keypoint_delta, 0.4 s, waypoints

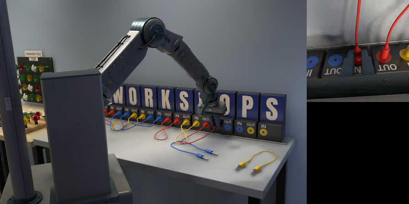R 251 442 1365, 22 91 36, -84 0 54, 13. Base. Camera 1371, -1 23 97, 100 5 0

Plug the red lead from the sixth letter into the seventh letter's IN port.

R498501497524498489482498516 B500500500
